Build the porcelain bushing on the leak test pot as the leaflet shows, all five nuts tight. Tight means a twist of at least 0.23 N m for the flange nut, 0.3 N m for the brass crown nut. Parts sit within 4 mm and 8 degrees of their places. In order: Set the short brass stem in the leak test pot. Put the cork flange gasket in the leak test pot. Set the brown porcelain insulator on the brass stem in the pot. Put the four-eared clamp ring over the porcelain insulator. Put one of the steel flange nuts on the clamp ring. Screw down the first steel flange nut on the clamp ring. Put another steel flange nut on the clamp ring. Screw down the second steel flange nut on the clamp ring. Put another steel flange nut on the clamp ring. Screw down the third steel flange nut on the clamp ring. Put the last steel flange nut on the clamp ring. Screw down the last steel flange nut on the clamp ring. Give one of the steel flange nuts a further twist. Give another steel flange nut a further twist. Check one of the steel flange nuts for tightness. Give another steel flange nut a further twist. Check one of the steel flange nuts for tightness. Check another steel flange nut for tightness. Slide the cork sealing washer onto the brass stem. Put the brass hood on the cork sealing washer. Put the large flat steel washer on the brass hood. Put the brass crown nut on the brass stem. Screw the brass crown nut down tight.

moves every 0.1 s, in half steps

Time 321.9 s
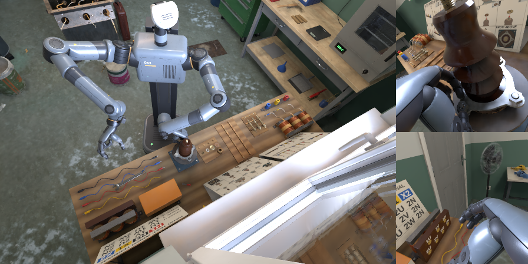C562 R428754347535577447416500445071t517502624i528591625m506591624r487540566e368678431 L513806389500598480400499492011t518473607i526434609m506457574r487460566e558712406

L499498502m500500501r500500501
L499498504
hold
hold
hold
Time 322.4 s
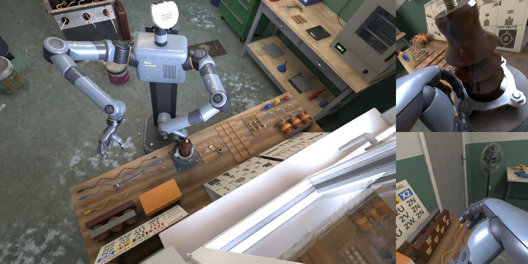C562 R428754348535577447416500445071t517502624i528591625m506591624r487540566e368678431 L513806389500598480400499492011t518473607i526434609m506456575r487460567e558712406

L496486502500496500500
L491472506500490500500
L485476504500478500500
L480486501500468500500
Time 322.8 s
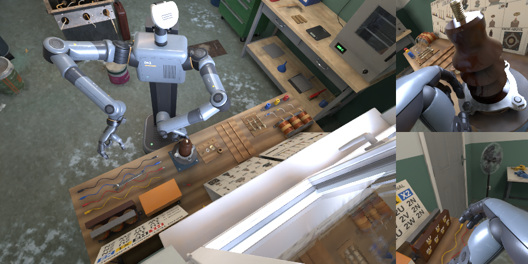C562 R428754348535577447416500445071t517502624i528591625m506591624r487540566e368678431 L511802390502598480401498484011t518473607i526434609m506456575r487460567e557711406

L478494497500464500500
L478496497500464500500
L481496496500464500500
L482496495500462500500e476502493
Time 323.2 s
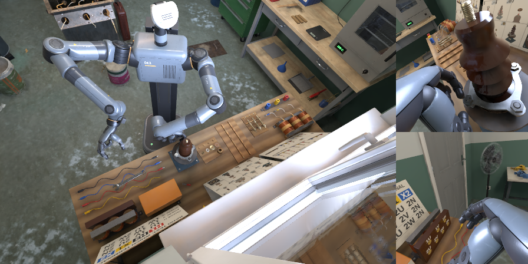C562 R428755347535577447416500445071t517502624i528591625m506591624r487540566e368678431 L507801389507598482410499457011t518473607i526434609m506456575r487460567e553715405

L483498493502462501500e474492492
L485496490500464500500
L488498486500464500500
L489500485500464500500
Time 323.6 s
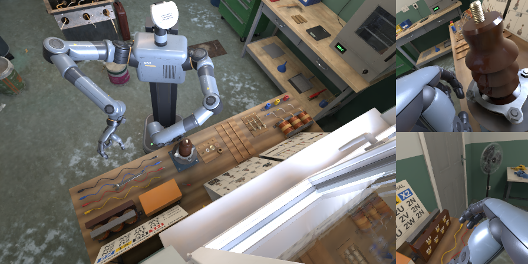C562 R428754348535577447416500445071t517502624i528591625m506591624r487540566e368679432 L503800387512598485425499434011t518473607i526434609m506456575r487460567e548715404

L491500484500464500500
L493498483499462502500
L493500483499464502500
L493500483500464500500
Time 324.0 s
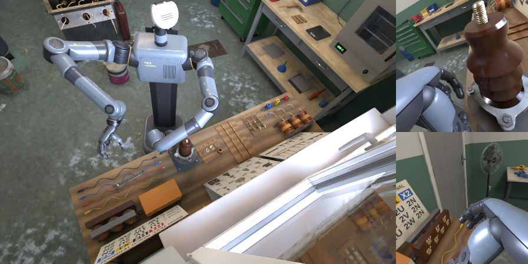C562 R428754348535577447416500445071t517502624i528591625m506591624r487540566e368679432 L502800384516598489447499416011t518473607i526434609m506456575r487460567e547719404

L494500481500464500500
L495500479500464500500
L495500482500464500500
L495500482499464502500
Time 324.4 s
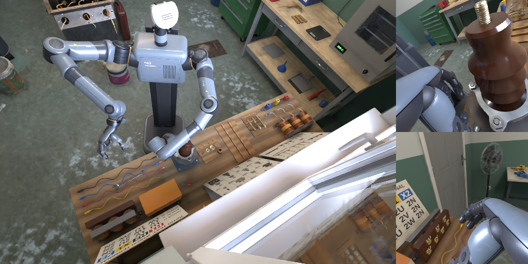C562 R428754347535577447416500445071t517502624i528591625m506591624r487540566e368679432 L500800380519598494472499404011t518473607i526434609m506456575r487460567e546722404

L495500482499464502500
L497500481500462500500
L497500481500462500500
L499500480500464500500
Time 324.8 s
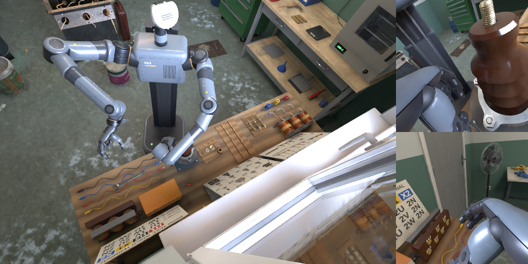C562 R428754348535577447416500445071t517502624i528591625m506591624r487540566e368679432 L499800376519598499500499400011t518473607i526434609m506456575r487460567e546725404

L503502482499464502500
L504504483499464502500
L507502483500464500500
L509504484500464500500
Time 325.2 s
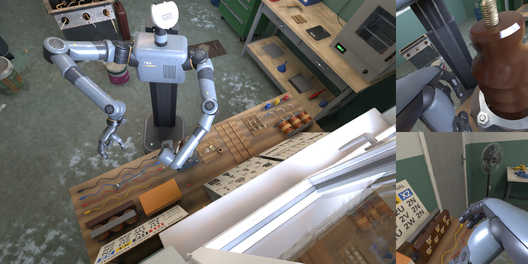C562 R428754348535577447416500445071t517502624i528591625m506591624r487540566e368679432 L500801372519598505527499404011t518473607i526434609m506456575r487460567e547727405

L513504485500464500500
L515504486500464500500
L516506487500462500500
L518506488500464500500
